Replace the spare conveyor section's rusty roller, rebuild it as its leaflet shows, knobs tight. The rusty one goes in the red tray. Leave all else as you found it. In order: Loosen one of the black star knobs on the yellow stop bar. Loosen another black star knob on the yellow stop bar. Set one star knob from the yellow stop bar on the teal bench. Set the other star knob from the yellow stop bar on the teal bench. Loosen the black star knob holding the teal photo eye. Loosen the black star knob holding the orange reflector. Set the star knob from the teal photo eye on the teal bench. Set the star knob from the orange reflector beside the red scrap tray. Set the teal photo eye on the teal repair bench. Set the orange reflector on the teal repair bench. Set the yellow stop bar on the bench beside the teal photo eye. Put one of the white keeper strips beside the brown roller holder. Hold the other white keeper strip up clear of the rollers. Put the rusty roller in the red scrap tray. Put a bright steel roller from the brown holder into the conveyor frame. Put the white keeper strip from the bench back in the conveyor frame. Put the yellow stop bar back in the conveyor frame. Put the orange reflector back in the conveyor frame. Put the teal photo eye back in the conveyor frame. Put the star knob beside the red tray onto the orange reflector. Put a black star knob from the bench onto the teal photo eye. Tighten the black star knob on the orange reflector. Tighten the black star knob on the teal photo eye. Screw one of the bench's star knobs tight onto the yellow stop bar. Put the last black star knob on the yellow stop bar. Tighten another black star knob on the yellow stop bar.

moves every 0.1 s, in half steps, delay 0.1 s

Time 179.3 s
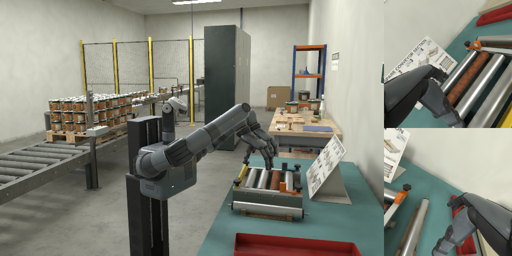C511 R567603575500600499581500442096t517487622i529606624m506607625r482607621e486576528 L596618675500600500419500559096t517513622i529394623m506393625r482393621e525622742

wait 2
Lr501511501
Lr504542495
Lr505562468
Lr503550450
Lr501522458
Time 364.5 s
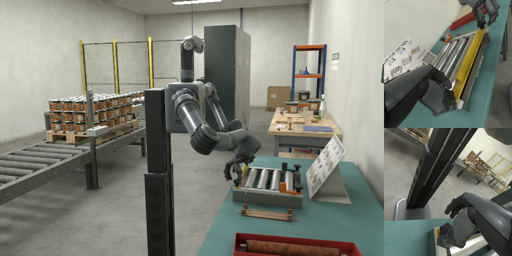C511 R546636623501600500440500580054t517507623i526577624m506577625r487540566e509567539 L575636699500600499440501580030t517477624i526431624m506430624r486457557e524538783

R487500528t501511500 L500498500t501482495m500506498
R497500532t498513500 Lt501481495i500503499r500500499
R513500532t497513500 Lt501484496i500501500
R525500529t495511499 Lt501486496m500506498
R537500517t492505499 Lt501488497i500499500m500505498
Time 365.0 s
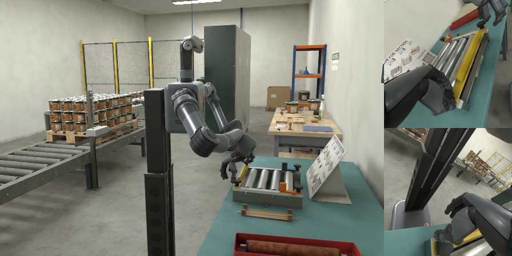C511 R544636629500600500441500581039t527522623i526577624m506577625r487540566e512571542 L575636700501600500440501580026t517475623i525435623m506430624r486457557e524538783

R538502501t491498500 Lt501489497i500499500
R536502487t489493501 Lt500491498i500499500m500505499
R529502475t490488502 Lt500490498
R519504465t493484502 Lt500489497i500501500
R505504462t498482502 Lt500487497i500502500m500507498
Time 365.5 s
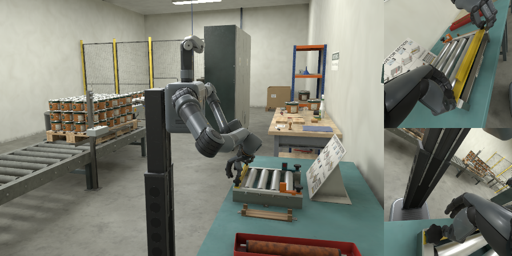C511 R551636629500600500440500580032t511529622i526577624m506577625r487540566e515571543 L575636700500600499440501580027t518475623i525434623m506429624r486457557e524538783

R489504464t501484501 L502498496
R477502471t504490501 Lt500488497i500501500
R471500483t507496501 Lt500489498m500505499
R470500497t509501501 Lt500491498i500499500m500504499
R472502509t509505501 Lt500492498m500503499
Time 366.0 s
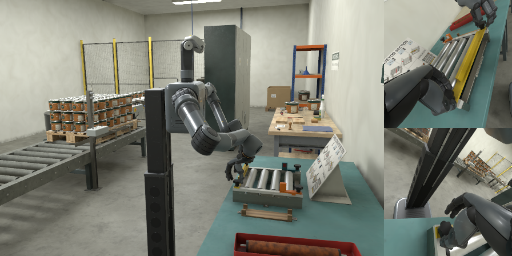C511 R547636622501600500440500580054t511506623i526577624m506577625r487540566e509568540 L575636700500600499440501580027t518476624i525435624m506430624r486457557e524538783

R477502519t508509500 Lt500493499i500498501m500502500
R485500528t505512500 L500498500r500500501
R495500534t502515500 Li500499500
R511500534t498515500 Lr500501502
R523500529t496513499 Lt501494499i500499500m500501500r500501502
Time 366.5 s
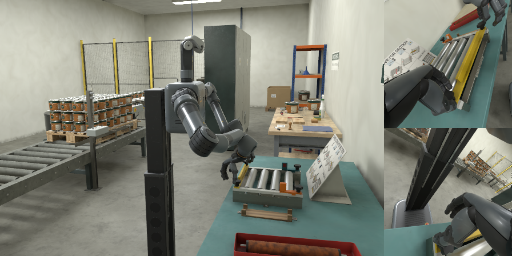C511 R543637627500600500441500581047t527513624i526577624m506577625r487540566e510571541 L575636699501600500440501580029t517477624i525433624m506431625r486457558e524538783

R535500517t493507499 Lt501495499i500498500r500501503
R540502503t492499500 Lt500496499r500501503
R538502489t490494501 Lt500497499r500501503
R529502477t489488502 Lt499495499m500503499
R519504467t491483502 Li500501500
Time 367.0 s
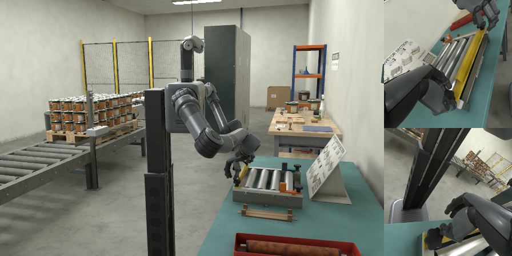C511 R550636630500600501440500580028t518533621i526577624m506577625r487540566e515572544 L575636700500600499440501580029t518476624i526431624m506429625r487459562e524538783

R509504462t496480502 Lt499493499r500499499
R493504462t500480502 Lt499492498i500502500m500504498r500499498
R479504467t503485501 L502500498t499491498r500500497
R469502481t506493501 Li500502500r500500497
R470498493t509496501i500502500m500502500 Lt499489498m500504499
